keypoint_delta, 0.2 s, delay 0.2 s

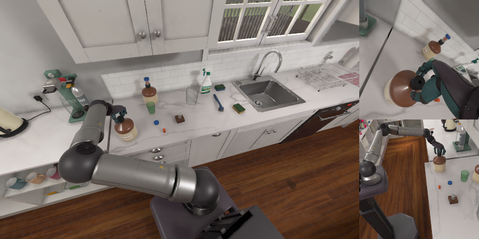R -387 639 552, 1 100 -1, 9 1 100, 50, tips 15 14 124, 24 79 125, 7 80 125, -10 41 63, -21 39 56. Base. Camera 834, 0 76 65, 100 0 0

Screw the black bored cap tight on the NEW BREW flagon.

R501501499551501525449500481t500500500i500501500m500500500r500500503l500500503
